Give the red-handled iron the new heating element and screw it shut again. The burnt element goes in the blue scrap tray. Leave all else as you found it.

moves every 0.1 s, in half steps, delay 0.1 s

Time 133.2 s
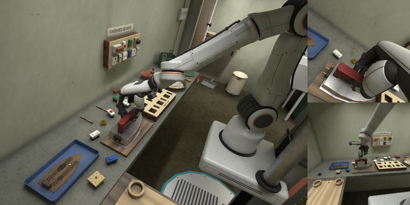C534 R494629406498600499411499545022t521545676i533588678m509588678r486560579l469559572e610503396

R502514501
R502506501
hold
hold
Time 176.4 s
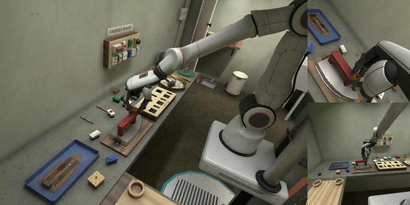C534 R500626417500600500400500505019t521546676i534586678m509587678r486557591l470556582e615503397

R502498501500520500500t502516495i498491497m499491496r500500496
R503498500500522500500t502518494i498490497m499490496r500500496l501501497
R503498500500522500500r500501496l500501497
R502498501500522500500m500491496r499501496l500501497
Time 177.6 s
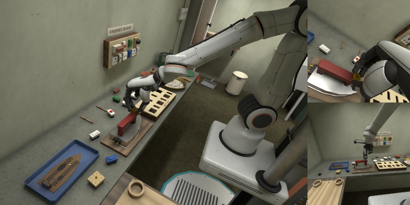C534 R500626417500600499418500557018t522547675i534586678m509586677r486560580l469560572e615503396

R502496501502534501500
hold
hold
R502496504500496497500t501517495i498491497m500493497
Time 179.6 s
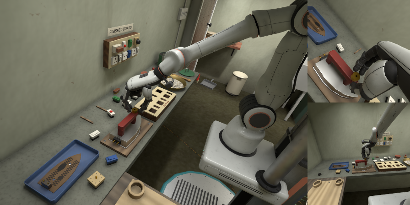C534 R500626418501600501400501509033t522540677i533594678m509593678r486557589l469557581e616503397

R502498501499484502500r500500503l501499501
Rl501499501
Rr500499502l501499501
Rl501499501
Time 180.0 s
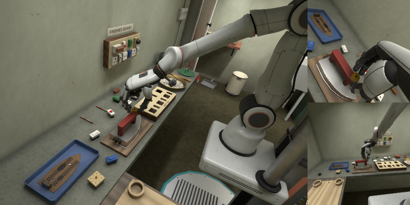C534 R500626418501600501400501498033t522539677i533594678m509593678r486558592l469557583e614503398

Rt500502500i500497500m500498500l501499502
R501500498t500506500i500494500m500494500
R502502497499500502500i500494500l500500501
Rt499505500i500495500m500495500
Rt500503499i500497499m500498499l500500499
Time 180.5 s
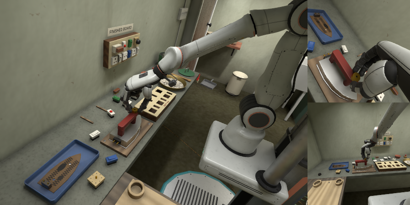C534 R500626418500600500400500498023t522544677i533589679m509588678r486557594l470555585e614503398

Rt501511496i499493497m500495497r500501497l500501497
Rt502519494i498490496m500492496r500500496l501501496
R503498500500508500500t502520493i498489496m500491496r500500496l501501496
R503498500500516500500r500500496l501501496
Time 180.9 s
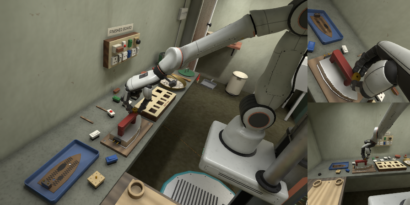C534 R500626418500600500400500498019t522547676i534587678m509587677r486557591l470556582e614503398

R502498501500520500500t502519494i498489497m499491496r500500496l501501497
R502498501500522500500r500501496l501501497
R502498501500522500500r500501496l500501497
R502498501500522500500
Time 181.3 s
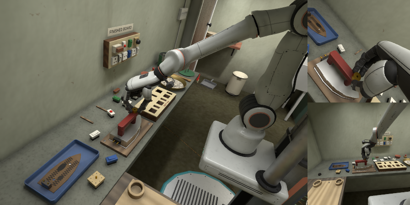C534 R500626417500600500401500512018t521547676i533587678m509587677r486557586l470557578e616503397

R502498501500522500500r500501496l500501497
R502498501500522500500
R502498501501522498500m500491497r499501497l500501497
R502498501501524498500
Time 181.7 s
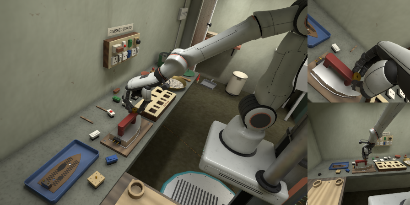C534 R500626417500600499404500528018t521547676i533587678m508586677r486558582l470559574e617503396

R502496501502524501500r499502498
R502498501502524501500
R502498501500524500500
R500498503500528500500
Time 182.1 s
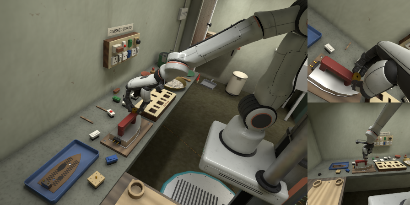C534 R500626417500600500410500544018t521547676i533587678m509586677r486560580l469559572e617503396

R500498503500544500500
R502496501500558500500
R502496501501544498500
hold
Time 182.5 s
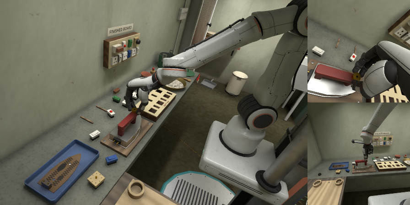C534 R500626417499600499429500570018t521547676i533587678m509586677r485560580l469559572e613503396

hold
R500496503500534500500
R500498503500568500500
R500498500500580500500
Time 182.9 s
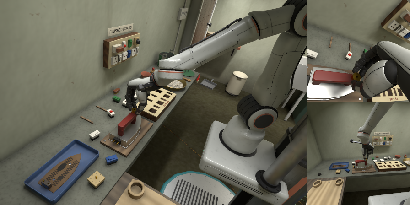C534 R500626417500600500442500582018t521547676i533587678m509585677r485560580l469559572e609504395

R500498500498580499500
R500498503498580499500
R502498501498574499500
R502498501498546499500t506520494m500493497r500502499
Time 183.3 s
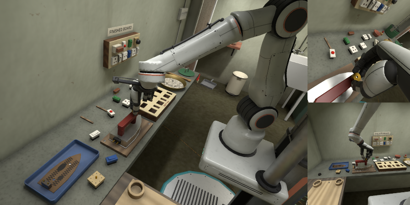C534 R500626417499600500499500600018t520546676i533585678m509585677r485560580l469559572e593507393

hold
R504496501498502499500t507518495i499492497
hold
Rt505513496i499494498m499495498
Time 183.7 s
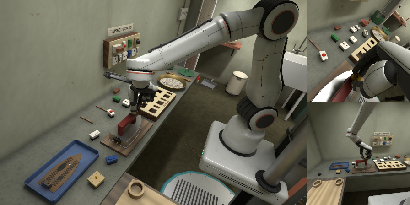C534 R500626417499600500520500598018t519547676i534585678m509586677r486561579l469559572e588509392

R503496500t501505499i499498499m500498499
R503496500500494497500t499500500i499500500m500501500
R503496500500466497500t500499500i499501500m500501500
R503496500500436500500t500498500i500501500m500502500
R504496501499422502500t500498500i500502500m500502500
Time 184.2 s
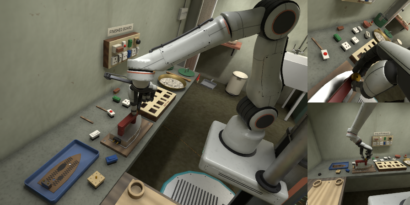C534 R500626417501600500509500600021t519545676i533587678m509588678r486561579l469559572e590508393

R504498501499418502500t500495500i500505500m500505500r500499502l500499502
R504498501500418503500t501496500i500505500m500505500
R504496501500422503500r500497508l501497507
R503496500500428503500t502499500r500498505l501498504
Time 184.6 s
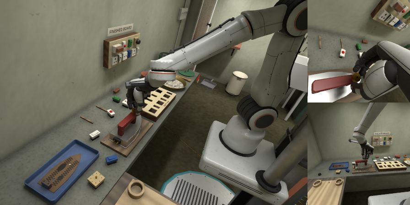C534 R500626417501600500451501587031t519540676i533592678m509592678r486560581l469559574e606504395

R503498500499430502500r500498509l501498507
R504498501499450502500r500499507l501499506
R502496504500478503500r500499506
hold
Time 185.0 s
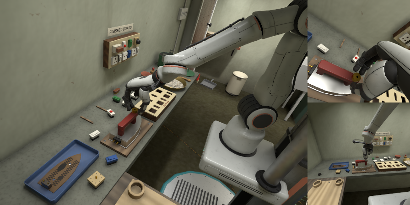C534 R500626417501600500416501554033t521540676i534593678m509594678r486557591l469556582e615503396

Rr500500501l500500501
Rr500500501
Rt500504500i500495500m500495500
R502500501499500502500
R502502501i500495500m500495500
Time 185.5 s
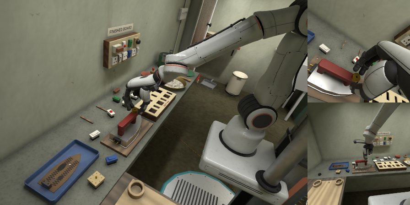C534 R500626417501600501415500552031t521540676i534593678m509593678r486557594l469555584e616503396

R503500500499500502500t500503500i500496500m500496500
Rt500503500
Ri500499500m500499500
R502500501t500503499i499497499m500498499r500500499
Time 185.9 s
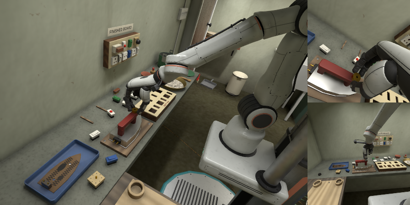C534 R500626417500600500415500552022t522545676i534588678m509588678r486557594l469555584e616503396

Rt501511496i499493497m500494497r500500496l501501497
R503500500498518499500t502519494i498489497m499490496l501501496
R503500500500544500500t502520494i498489497r500500496
R500498500500558500500t501512497i498492498m500493498r500500496l501501496
R500498500500566500500t502514496i498491497m500493497r500500496
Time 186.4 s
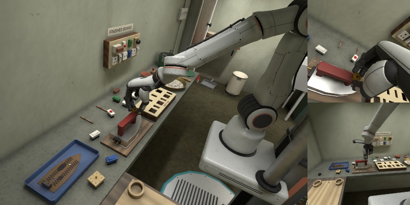C534 R500626417500600499424500565018t521547675i534586678m508586677r486557590l470556581e614503396

R502498501500568500500t503517495i498490497m500491497r500501496l501501497
R502498501501570498500t504518494m499491496r500501496l500501497
R502498501501556498500r500501496l500501497
R501498498500526497500r499501496l500501497
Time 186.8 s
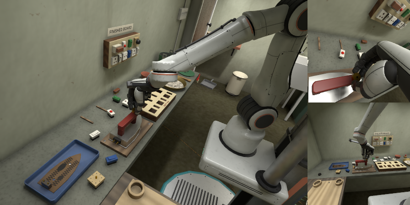C534 R500626417499600500466500594018t520547676i533585678m509586678r486558585l470558577e603505394

Rm500491496r499501497l500501497
R502498501500500500500
Rt506518495m500490496r500502498
hold
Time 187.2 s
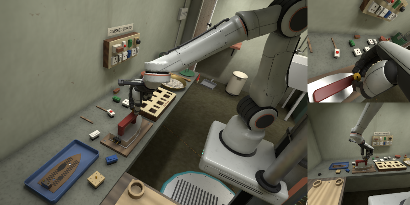C534 R500626417499600500477500597018t519547675i533585678m508587677r486559581l469559573e600505394

R503498500498508499500
R503498500498526499500
R502498501500538500500
R502498501500542500500
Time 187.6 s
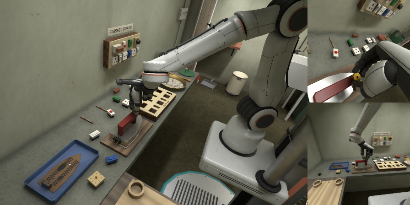C534 R500626417499600500485500599018t519547676i533585678m509587678r486560580l469559572e597506393

R503498500500534500500t507517495r499501499
R503498500498518499500
R504498501498506499500
Rt508516495i499492497
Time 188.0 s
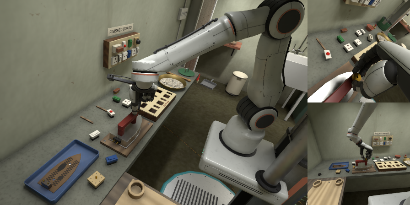C534 R499626417499600500508500600018t518547675i533585678m509587678r485561579l469559572e591508393

hold
Rt505509498i499496499m500494498
R503496500t500501500i499500500m500499500
Rt499499500i499501500m500501500
R503496500t500499500i499501500m500501500
R503488500t500498500i500502500m500502500
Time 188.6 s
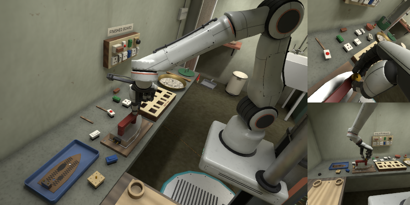C534 R500626417500600500508500600021t518546676i534586678m509589678r485561579l469559572e591508393

R503470502t500497500i500502500m500502500
R502450501500496500500t501492500i500509499m500508499r500498503l500499502
R502432501500490500500t502487500i500514499m500512499r500497509l501497507
R503432500500482500500t503483501i500518500m500516500r500499507l500498505
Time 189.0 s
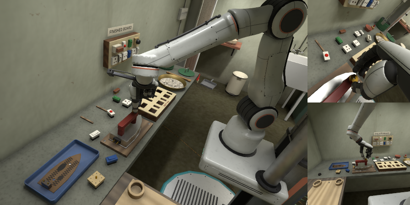C534 R500620417500600500507500600028t518542676i534590678m509592678r485560580l469559573e594507393

R504448501500474500500t502483501i500516501m500515501r500499504l502497505
R503464502500468500500m500510500r500500503l501498504
R503470502500466500500l501498504
R502468501502464501500r500500503
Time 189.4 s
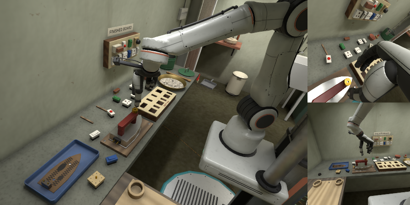C534 R500609417500600500489500599067t521522677i534611678m509611678r486558588l470555580e604504394

R502470501502464501500r500500503l501500502
R502470501500468500500r500500503l501501502
R502472501499470502500r500500503
R502476501499476502500l500501501
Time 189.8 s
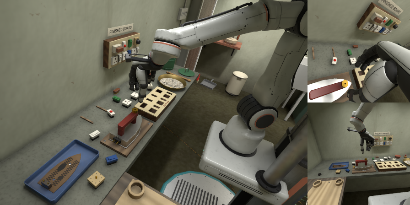C534 R500602417500600500463500593070t521520677i534612678m509612678r486558592l470555583e614503395

R504484501500482500500r500499501
R502488501500490500500
hold
R502498501
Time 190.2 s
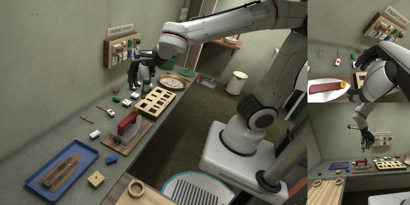C534 R500599417500600500450500587071t521520677i534612678m509612678r486557594l470555584e620503395

R502500501500500500500
hold
hold
hold
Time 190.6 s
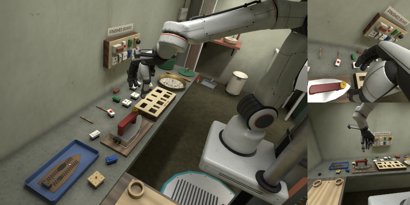C534 R500598417500600500450500587071t521520677i534612678m509612678r486557594l470555584e620503395

hold
hold
hold
hold
